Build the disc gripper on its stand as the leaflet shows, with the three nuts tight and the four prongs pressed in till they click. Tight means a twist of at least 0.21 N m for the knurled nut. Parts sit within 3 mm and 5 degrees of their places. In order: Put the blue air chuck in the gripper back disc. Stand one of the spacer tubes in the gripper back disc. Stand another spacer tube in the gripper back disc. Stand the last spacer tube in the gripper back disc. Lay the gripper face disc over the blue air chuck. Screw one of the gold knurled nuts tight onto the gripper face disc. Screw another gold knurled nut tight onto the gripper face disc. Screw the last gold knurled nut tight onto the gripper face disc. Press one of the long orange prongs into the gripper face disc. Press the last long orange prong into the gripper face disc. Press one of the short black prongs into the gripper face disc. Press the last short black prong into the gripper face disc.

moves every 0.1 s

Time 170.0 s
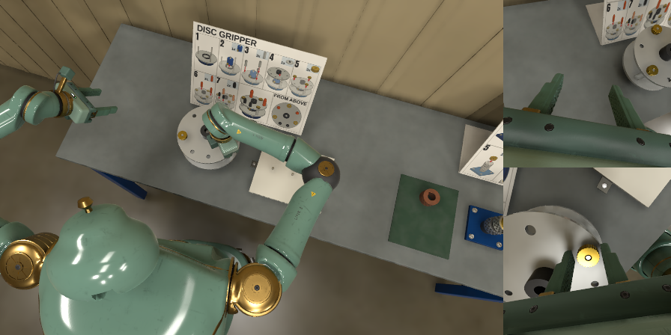C574 R482761338499600499552500415038e545708302 L399731363547576544568500427066e317692292

R500500499500446500500
R500500499500446500500
R500500499500446500500
R500500499499447501500
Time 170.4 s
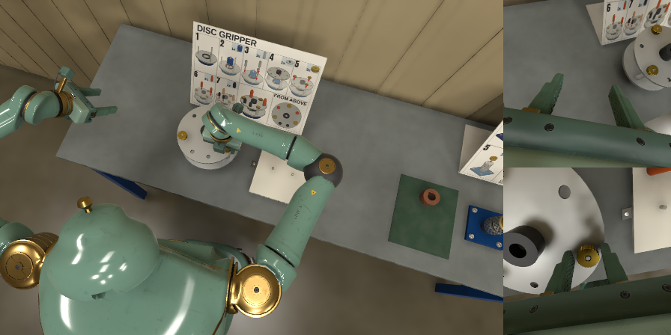C574 R482761338500600500598500480038e545703302 L398731363547576544568500427066e317692292

R500500499499447501500
R500500499500446500500
R500500500500446500500
R500500500499447501500
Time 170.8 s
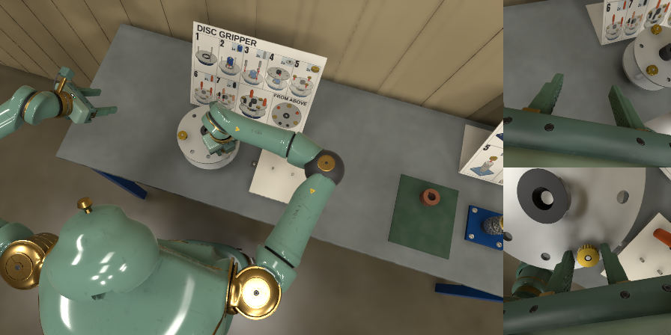C574 R482761338500600499581500558038e544698302 L398731363547576544568500427066e317691292

R500500500500447501500
R500500500500446501500
R500500500500446501500
R499500500500446501500
